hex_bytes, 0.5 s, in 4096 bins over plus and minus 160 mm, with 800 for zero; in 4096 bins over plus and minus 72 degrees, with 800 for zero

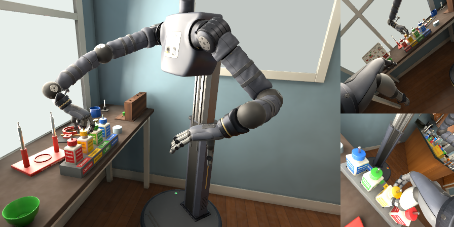R -385 423 920, 0 100 3, 100 -1 9, 30, tips 15 25 124, 24 70 125, 5 71 125, -11 43 56, -22 42 51. L 82 347 601, -25 96 8, 92 26 -29, 96, tips 15 12 123, 21 -106 124, 4 -106 125, -13 -107 122, -28 -104 102. Base. Camera 1362, 1 33 94, 100 -4 0

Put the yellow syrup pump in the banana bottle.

7FC80080E7D97F4E81D70800800800800800800800800800800800800800800800800800800800800800000800800800800800800800800800800800800800800800800800800
